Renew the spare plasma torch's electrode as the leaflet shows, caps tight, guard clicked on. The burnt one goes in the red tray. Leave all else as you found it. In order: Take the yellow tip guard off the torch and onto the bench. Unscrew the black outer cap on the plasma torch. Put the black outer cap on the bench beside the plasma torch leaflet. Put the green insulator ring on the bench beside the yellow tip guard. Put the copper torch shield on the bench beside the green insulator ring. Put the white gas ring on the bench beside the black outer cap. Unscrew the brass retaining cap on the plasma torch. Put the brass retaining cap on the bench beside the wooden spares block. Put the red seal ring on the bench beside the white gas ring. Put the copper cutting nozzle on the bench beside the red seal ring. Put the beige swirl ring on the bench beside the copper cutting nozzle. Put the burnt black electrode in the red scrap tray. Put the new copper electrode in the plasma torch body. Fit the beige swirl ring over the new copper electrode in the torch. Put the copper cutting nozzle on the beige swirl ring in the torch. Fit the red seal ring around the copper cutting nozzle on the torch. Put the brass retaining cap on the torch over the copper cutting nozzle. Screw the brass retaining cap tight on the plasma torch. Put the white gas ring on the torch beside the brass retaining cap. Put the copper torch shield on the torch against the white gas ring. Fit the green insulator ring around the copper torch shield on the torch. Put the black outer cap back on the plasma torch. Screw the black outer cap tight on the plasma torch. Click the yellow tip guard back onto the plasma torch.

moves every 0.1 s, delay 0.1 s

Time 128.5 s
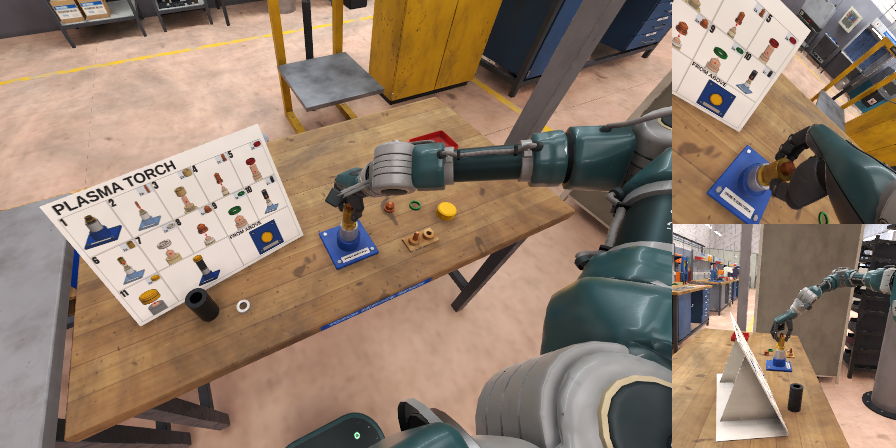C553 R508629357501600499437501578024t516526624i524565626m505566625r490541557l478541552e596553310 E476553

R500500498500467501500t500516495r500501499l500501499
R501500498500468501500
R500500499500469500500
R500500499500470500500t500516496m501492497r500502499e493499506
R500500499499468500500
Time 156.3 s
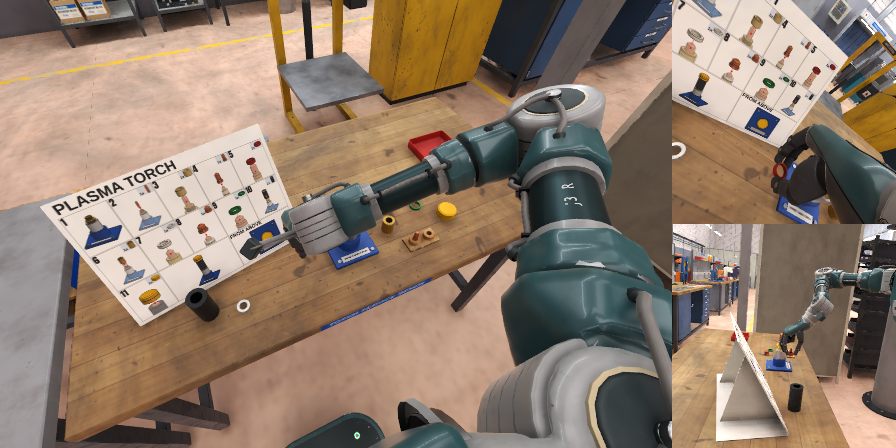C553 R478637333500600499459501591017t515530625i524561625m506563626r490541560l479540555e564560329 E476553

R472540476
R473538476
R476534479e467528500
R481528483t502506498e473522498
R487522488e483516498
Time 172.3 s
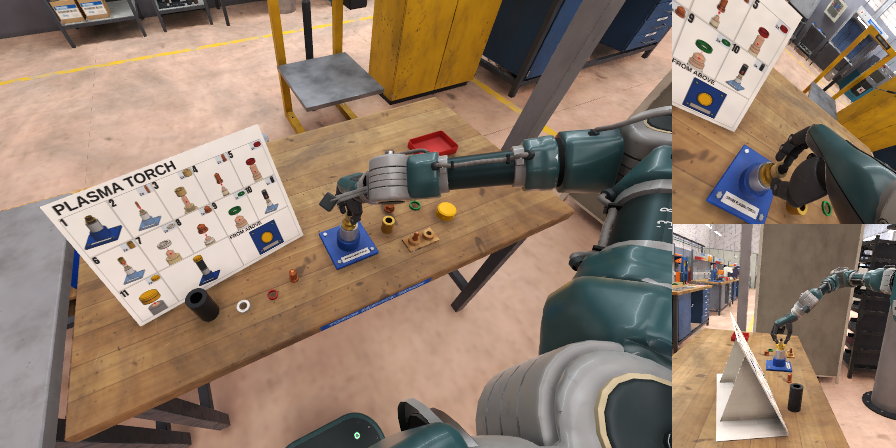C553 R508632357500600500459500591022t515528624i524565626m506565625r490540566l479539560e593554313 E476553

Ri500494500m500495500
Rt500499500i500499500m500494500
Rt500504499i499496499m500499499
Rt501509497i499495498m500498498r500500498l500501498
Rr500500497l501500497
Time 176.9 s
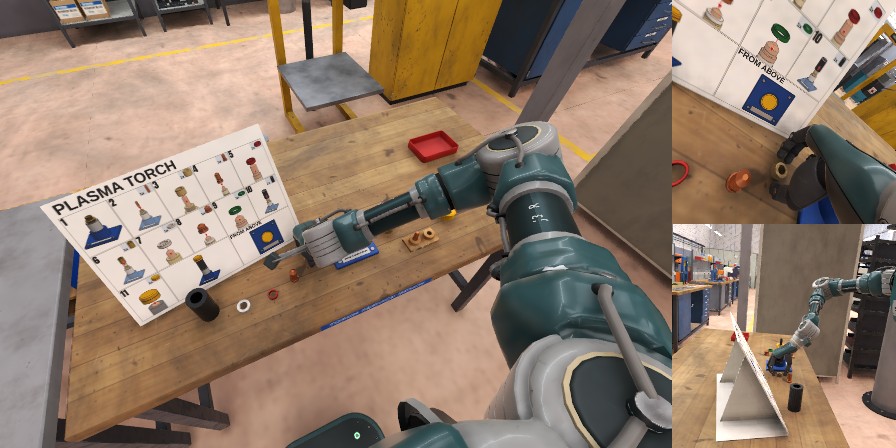C553 R482660346500600500459500591033t514522625i524571625m506571625r490541563l479539557e565570327 E476553

Rr500500502l500500502
hold
Rt501501500
R500499499r500499501
R500495499
R499488499
R501478499
R504469501
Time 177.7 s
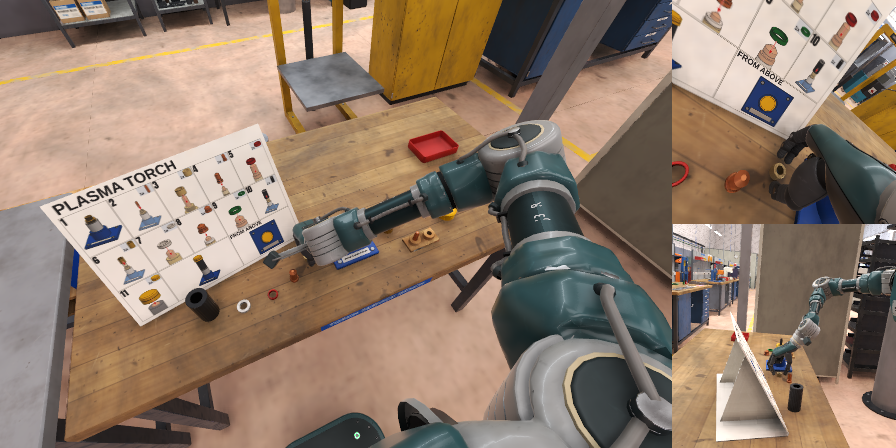C553 R482656346500600500459500591033t515523625i524571625m506571625r490540566l479539559e566568327 E476553

R509460502e518477496
R513453504e522470494
R516448506e527470490
R517447506e528472488
R520449507e529475483
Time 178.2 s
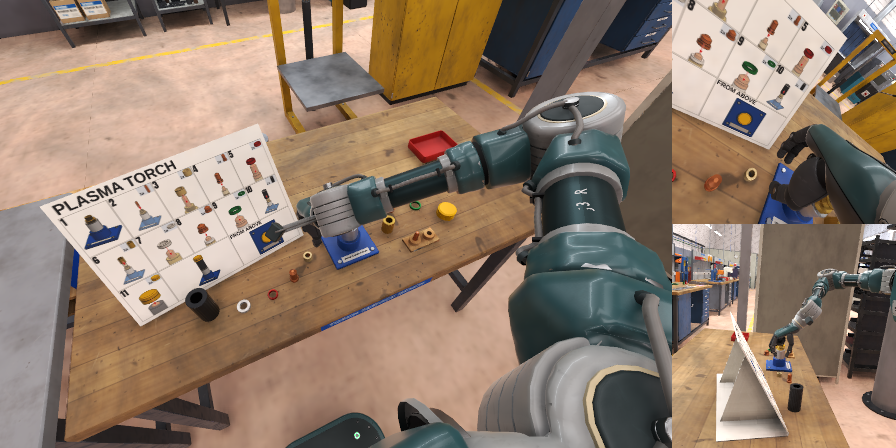C553 R488634348500600501459499591033t515523625i524571625m506571625r490540566l479539559e578554323 E476553

R526455510e533481479
R533470513e533490476
R537490515e533497475
R532506513
R521515508
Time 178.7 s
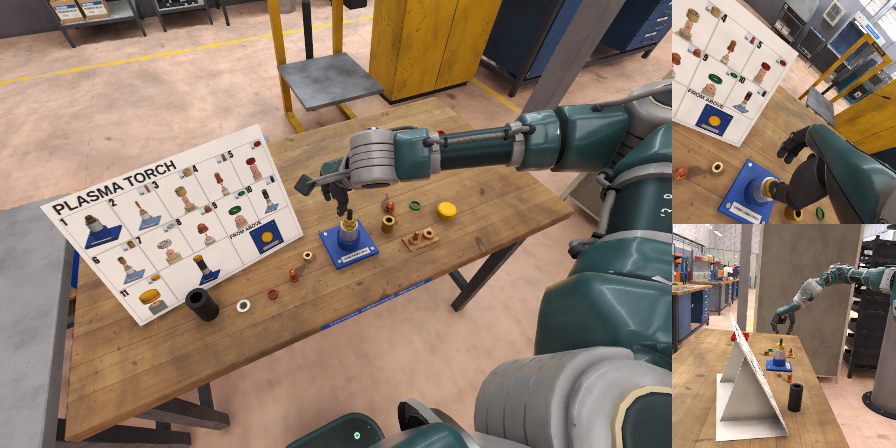C553 R504619355500600501459499591033t515523625i524571625m506571625r490540566l479539559e593550313 E476553

R509515503
R502509500
R500503499500501500500
hold
hold
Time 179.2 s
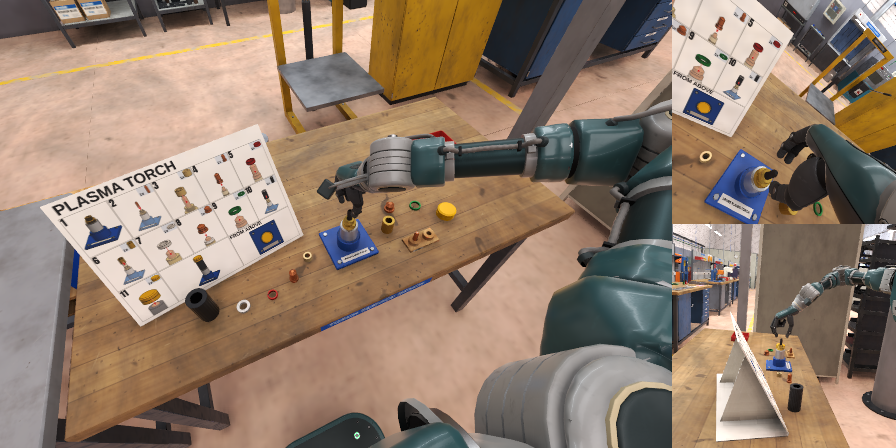C553 R508624357500600500459500591033t515523625i524571625m506571625r490540566l479539559e594551311 E476553

hold
R500504498t500505500i500496500m500495500
R499509498
R499514498i500495500
R499515498500499500500t500503500i500499500
R500511498t500507498i500497499m500497499r500501498l500500499
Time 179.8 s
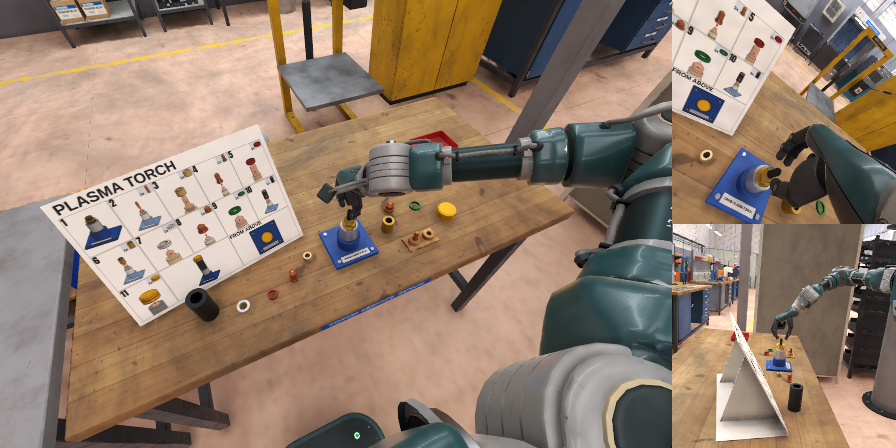C553 R508628357500600500459500591024t515528625i524567625m506566625r490540566l479539559e594553312 E476553

R500506498t499500500i500499500m500499500r499500500l500500501
R499502499t500499500
Rr500500501
Rm500501500
hold
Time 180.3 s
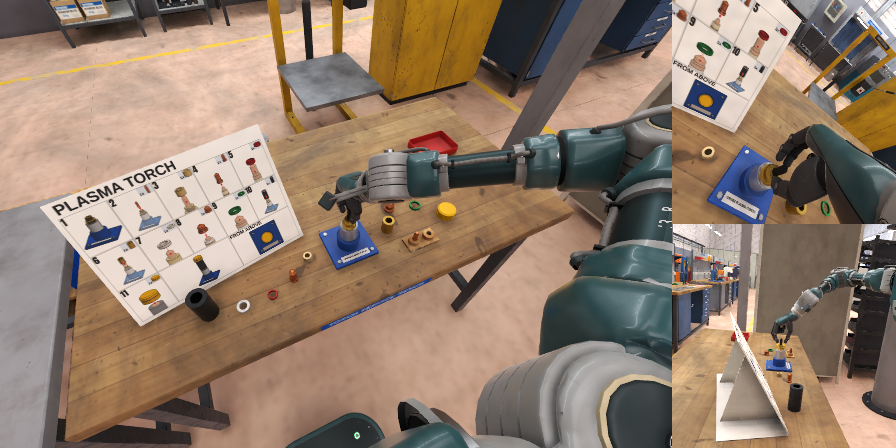C553 R508631357500600500459500591022t515529624i524566625m506565625r490540566l478539560e593554313 E476553

Rt500503500i500498500m500497500
Rt500505500i500496500m500495500
Ri500495500
Rt500504500i500495500m500495500
Rt500504500i500495500m500495500
Rt500504500i500495500m500495500
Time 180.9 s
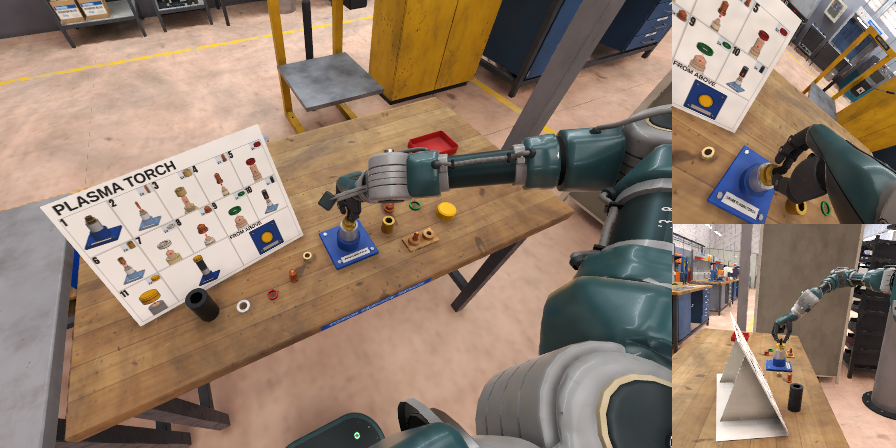C553 R508631357500600500459500591010t515534624i524560625m506559625r490540566l478539560e593554313 E476553

Rt500504500i500495500m500495500
Rt500499500i500495500m500500499
Ri500495500
Rt500504499i500499500m500497499l501500499
Rt500510498i499499499m500495499r500500499l501500498
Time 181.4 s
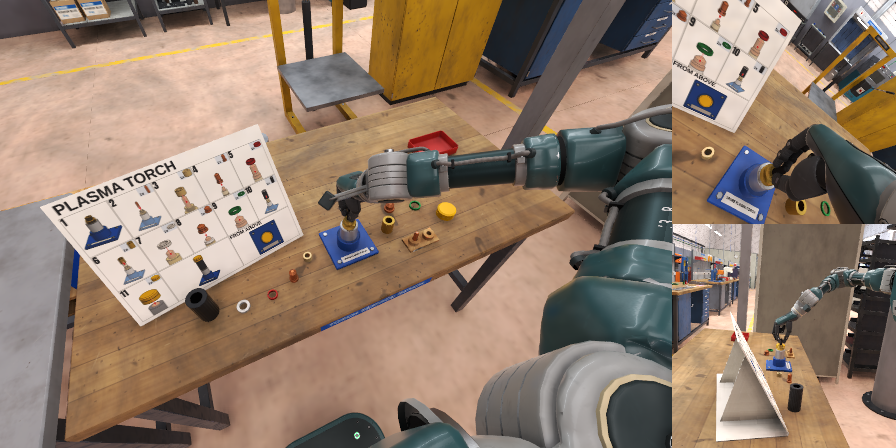C553 R508631357500600500459500591006t515534625i524553626m506557625r490540566l478539560e593554313 E476553

Rt500512497i499499499m500494499r500500497l501500497
Ri499497498
Rt500509497m499493497r500500497l500500497
Rr500500497
Rl500500498
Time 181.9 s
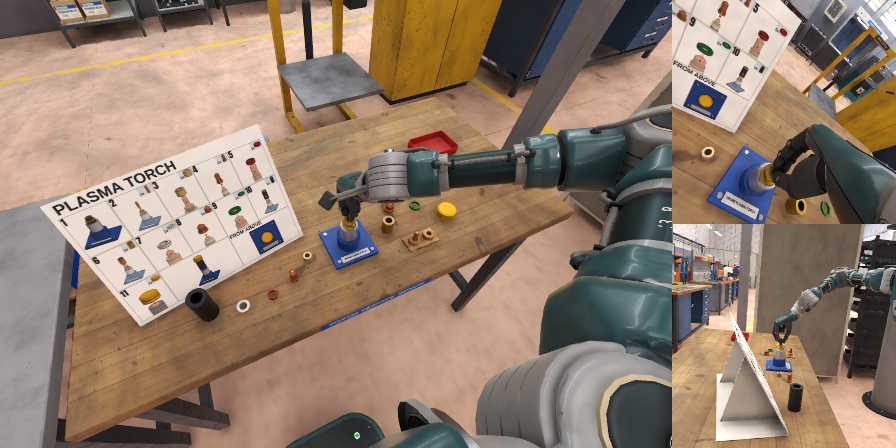C553 R508631357500600500459500591003t516537625i523554625m507557626r490540563l479539557e593554313 E476553

Rr500500497l501501498
R500499498
R500494498r500500497l500501498
R500487499
R499481499
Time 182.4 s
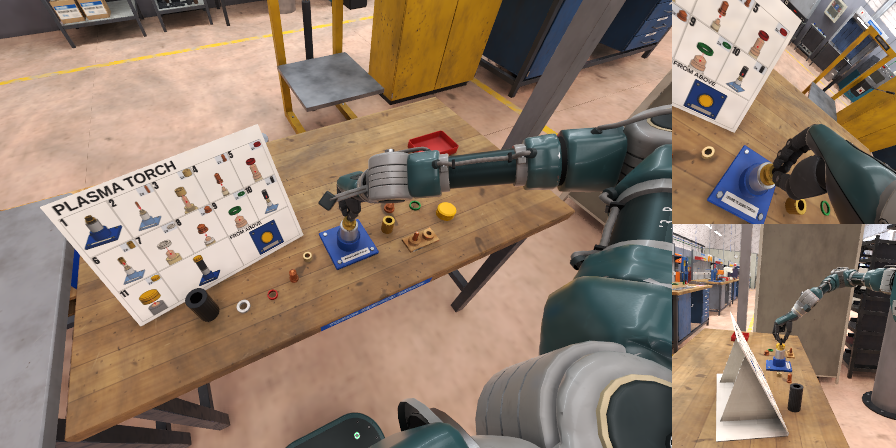C553 R508630357500600500459500591003t516537625i523554625m506556626r491540559l479540554e594553312 E476553

R499479498r499501499l500501499
R499483498
R500490499
R500496499i500498500r500502499l500500499
hold
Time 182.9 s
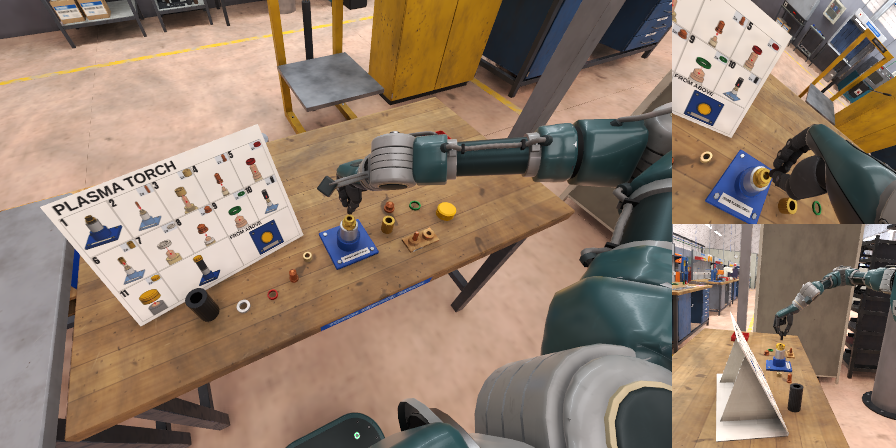C553 R508622357500600500459500591003t516537625i523554625m506556626r490541557l478541552e595551311 E476553

R499499499
hold
hold
B506496500
B517489500
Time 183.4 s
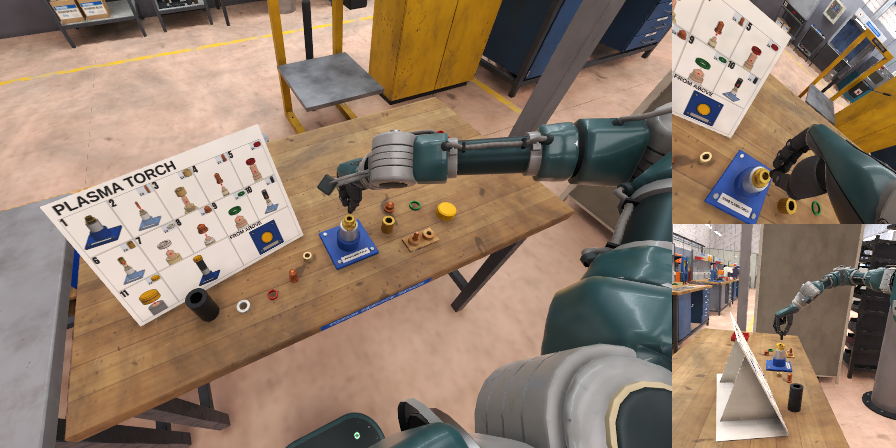C553 R508622357500600500459500591003t516537624i524554625m506556626r490543557l478541551e595551311 E476553

B530480500
Rt499508497m500492496 B541474500
B547470500
B549468500
B547469500
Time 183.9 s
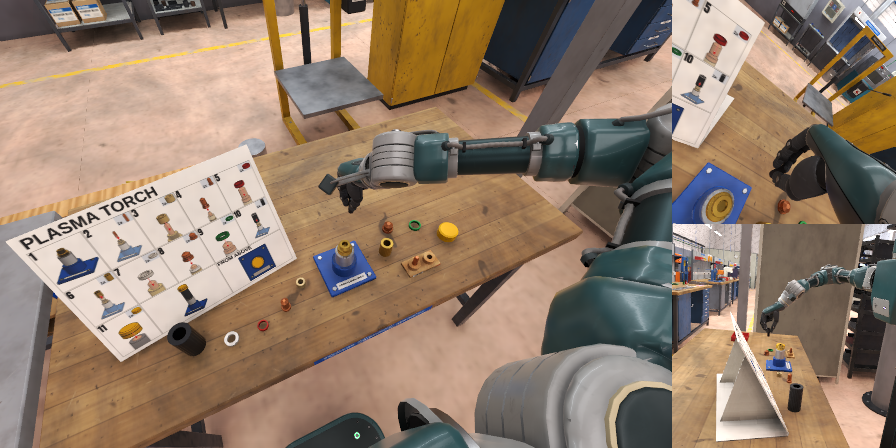C553 R508622357500600500459500591003t516536624i524553625m507556625r490543557l478541551e595551310 E476553

B541474500
B531480499
B520487499
Rt499510497r500501499l500501500
hold
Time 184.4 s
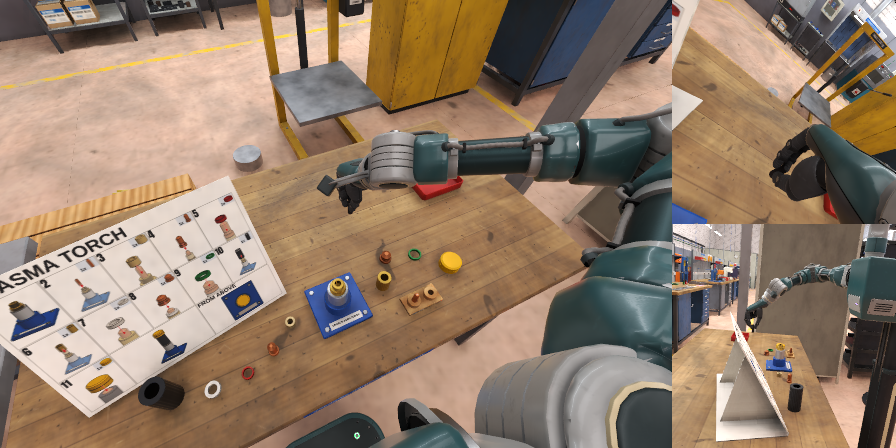C553 R508622356500600500459500591003t516536624i524553625m507556625r490543556l478541551e595551309 E476553

Rm499492496
hold
hold
hold
hold
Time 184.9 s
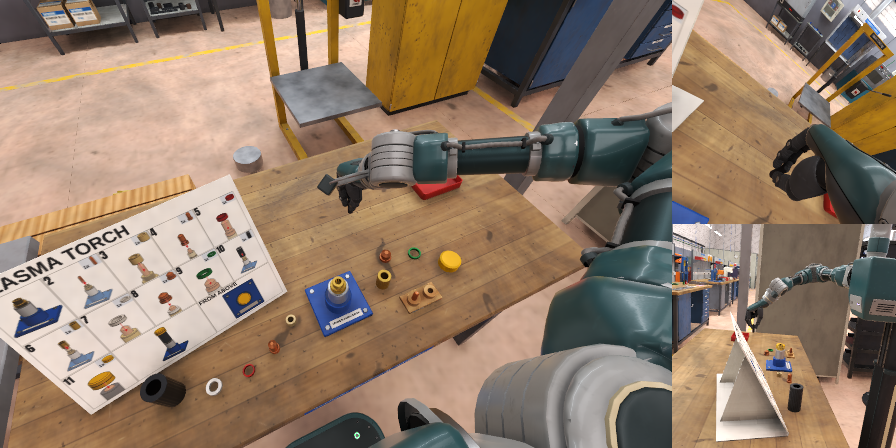C553 R508622357500600500459500591003t516537624i524553625m506556625r490543556l478542551e595551311 E476553

Ri499498499
Rm499491496
Rt499511497
hold
R503500501500502500500
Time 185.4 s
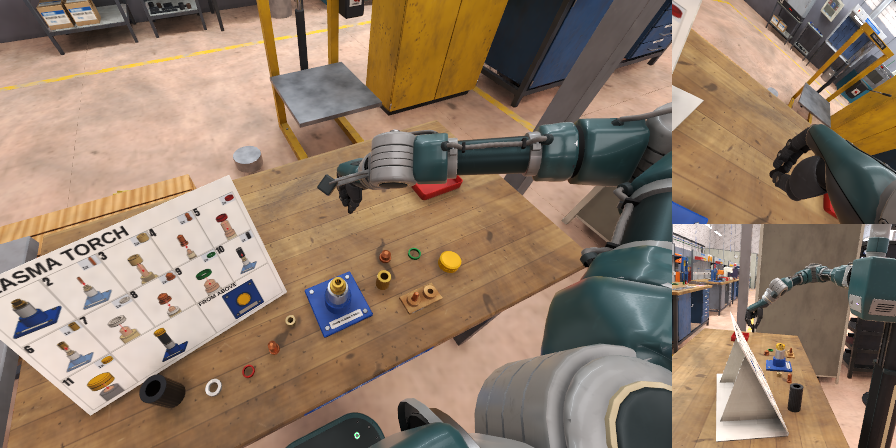C553 R508622357500600500459500591003t516537625i523553625m506555625r490543556l478542551e595551311 E476553

R508502505500506500500
R516504512500509500500
R523506518500510500500
R531508523500510500500
R537510527500510500500
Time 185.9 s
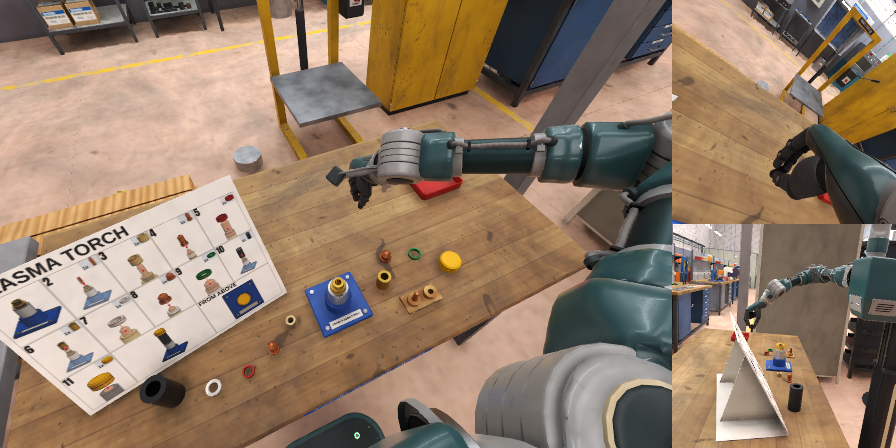C553 R517625365500600500472500596003t516537625i523553625m506555625r490543556l478542551e598553308 E476553

R540511531501510500500
R541511532501510500500
R541511532500510499500t499511496m500491495e503500497
R541510532500510499500e500500501
R540510532501510500500e499500502
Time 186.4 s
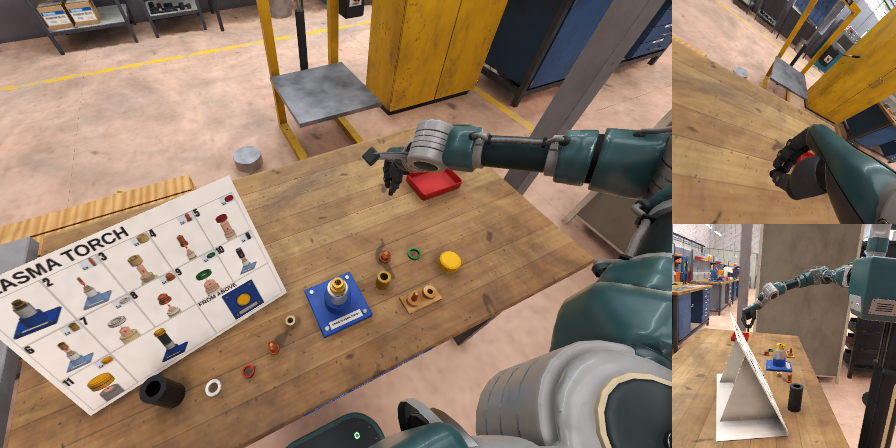C553 R536631380500600499488501599003t516537625i523553625m506555625r490543556l478542551e600554305 E476553

R541510531501510500500
R541510531501510500500
R541511531500510500500
R541510532501510499500
R540510532501510499500
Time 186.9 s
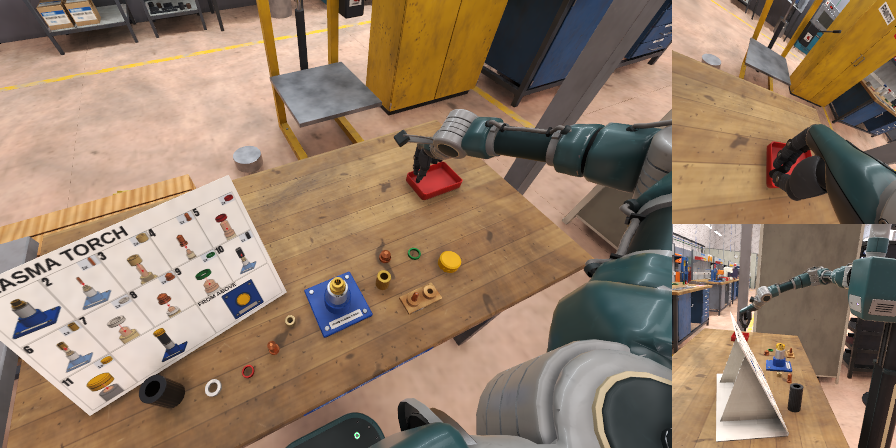C553 R560637399500600500508500600003t516537624i523553625m507556625r490543556l478542551e597555308 E476553

R538511529501509500500e484503516
R533511526501507500500e483506515
R525511519e485509513
R515514510
R507512504
